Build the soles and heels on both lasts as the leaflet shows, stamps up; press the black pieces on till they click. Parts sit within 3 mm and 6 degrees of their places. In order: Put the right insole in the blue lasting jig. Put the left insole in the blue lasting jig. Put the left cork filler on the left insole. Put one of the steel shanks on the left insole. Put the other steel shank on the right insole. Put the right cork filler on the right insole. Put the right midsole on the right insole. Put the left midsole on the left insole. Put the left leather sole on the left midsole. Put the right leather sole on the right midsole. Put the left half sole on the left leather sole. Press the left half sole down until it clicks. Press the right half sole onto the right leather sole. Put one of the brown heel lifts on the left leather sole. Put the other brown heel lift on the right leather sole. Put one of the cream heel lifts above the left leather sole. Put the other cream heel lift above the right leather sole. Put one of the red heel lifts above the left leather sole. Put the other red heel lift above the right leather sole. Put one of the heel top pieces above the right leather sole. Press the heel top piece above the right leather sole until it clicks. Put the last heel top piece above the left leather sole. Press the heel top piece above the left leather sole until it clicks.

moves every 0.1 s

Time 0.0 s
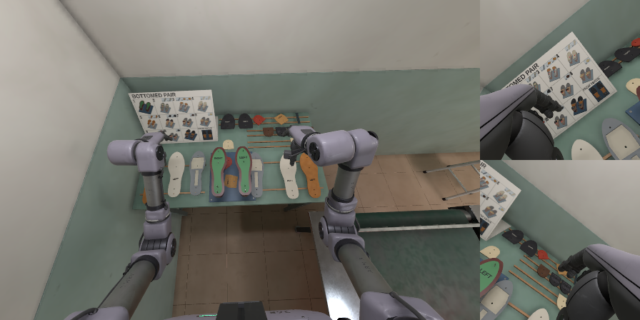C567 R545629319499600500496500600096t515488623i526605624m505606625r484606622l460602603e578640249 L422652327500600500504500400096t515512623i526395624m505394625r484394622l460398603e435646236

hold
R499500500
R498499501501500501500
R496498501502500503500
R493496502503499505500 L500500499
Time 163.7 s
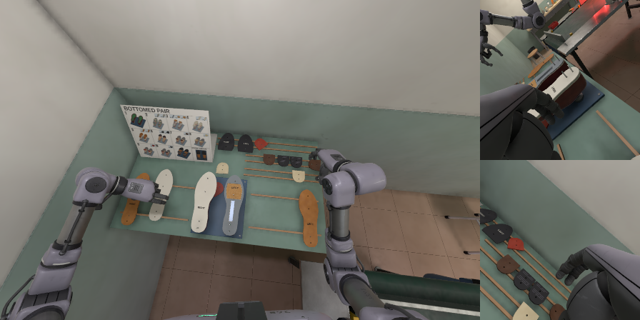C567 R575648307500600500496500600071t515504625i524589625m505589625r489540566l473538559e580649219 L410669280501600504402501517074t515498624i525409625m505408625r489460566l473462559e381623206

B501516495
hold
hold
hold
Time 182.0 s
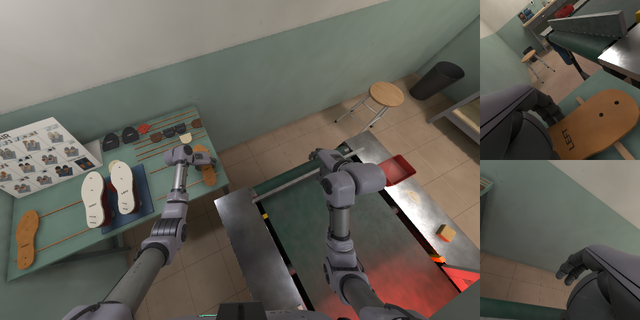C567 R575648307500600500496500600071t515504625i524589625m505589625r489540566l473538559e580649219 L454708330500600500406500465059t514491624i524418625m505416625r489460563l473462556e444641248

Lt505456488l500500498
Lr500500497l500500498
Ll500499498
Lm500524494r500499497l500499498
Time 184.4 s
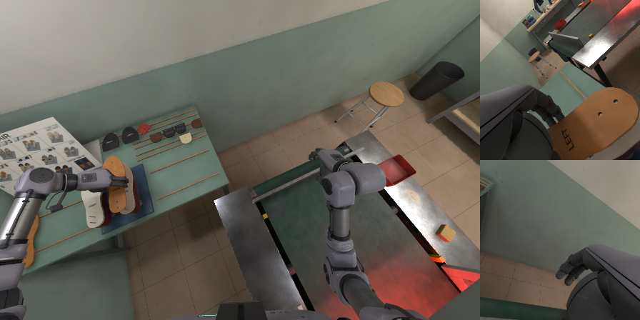C567 R575648307500600500496500600071t515504625i524589625m505589625r489540566l473538559e580649219 L367670292498600506406500465058t515491624i524418625m505416625r488457556l472460551e368605209

hold
hold
hold
L502506500499498500500
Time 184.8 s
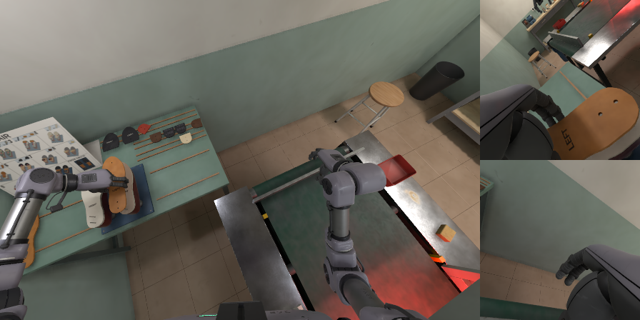C567 R575648307500600500496500600071t515504625i524589625m505589625r489540566l473538559e580649219 L367670292497600506407500465058t515491624i524418625m505416625r488457556l472460551e369605209

L502512500498497500500
L502513500t503456488m500523494
L500509500499499500500
L499507500
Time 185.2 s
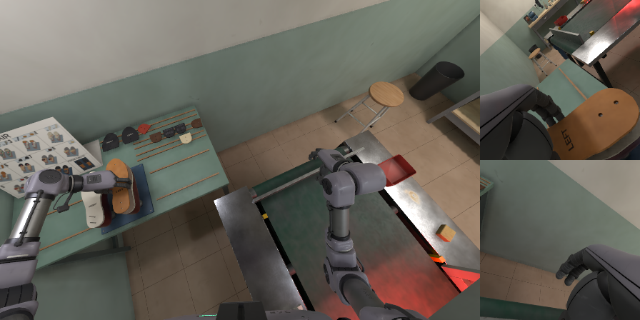C567 R575648307500600500496500600071t515504625i524589625m505589625r489540566l473538559e580649219 L367675292498600504408499462058t514491624i524418625m505416625r488457556l472460551e371610209

L500508500
L501511500
L500511500
L499509500
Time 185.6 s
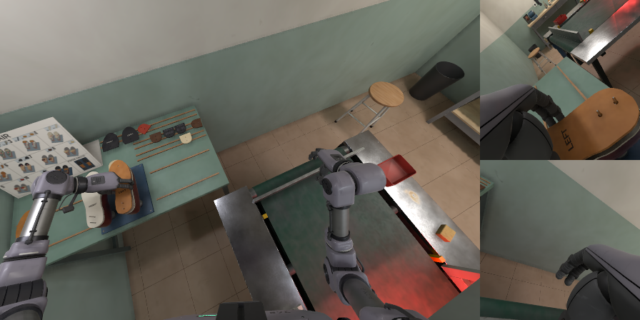C567 R575648307500600500496500600071t515504625i524589625m505589625r489540566l473538559e580649219 L367679292498600504408499462058t514491624i524418625m505416625r488457556l472460551e373613210

L499505500
L500503500
L501502500500501500500
L500502500
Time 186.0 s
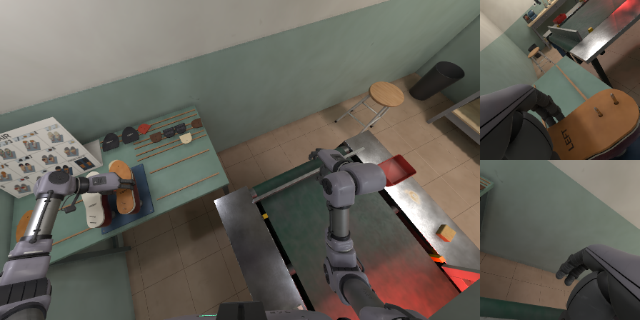C567 R575648307500600500496500600071t515504625i524589625m505589625r489540566l473538559e580649219 L367680292498600504407499462058t514491624i524418625m505416625r488457556l472460551e374614211

hold
L500501500500500500500
hold
hold
L500497500
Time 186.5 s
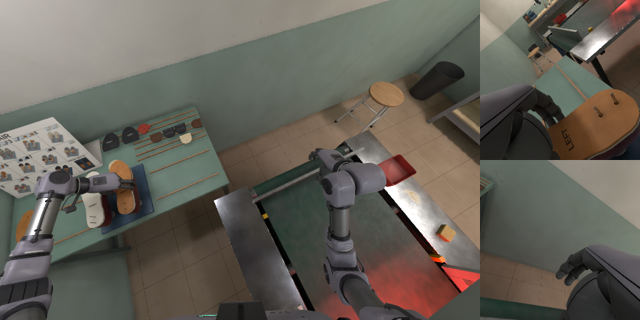C567 R575648307500600500496500600071t515504625i524589625m505589625r489540566l473538559e580649219 L367681292498600504408499462058t514491624i524418625m505416625r488457556l472460551e374615211

L500495500499500499500
L500496500498500499500t505456488
L500498500498499499500
L500500500
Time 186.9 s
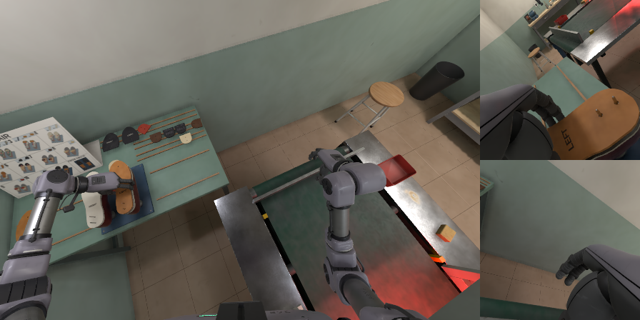C567 R575648307500600500496500600071t515504625i524589625m505589625r489540566l473538559e580649219 L367680292499600502408500461058t514491624i524418625m505416625r488457556l472460551e374614212

L499502500
L500502501
L501502501500501500500
L501502500
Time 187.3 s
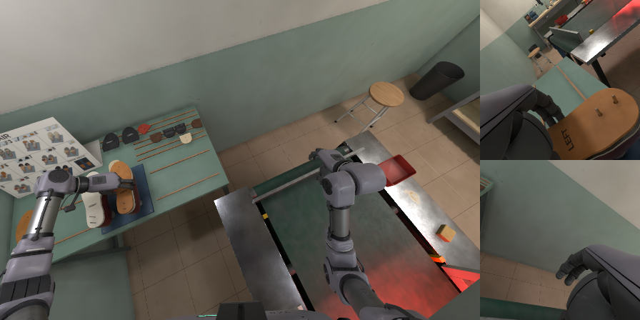C567 R575648307500600500496500600071t515504625i524589625m505589625r489540566l473538559e580649219 L367681292499600501408500461058t515491624i524418625m505416625r488457556l472460551e375615212

L500503500500500500500
hold
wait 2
Lt502477497i499512499m500512498
Lt500501500i500501500m500501500
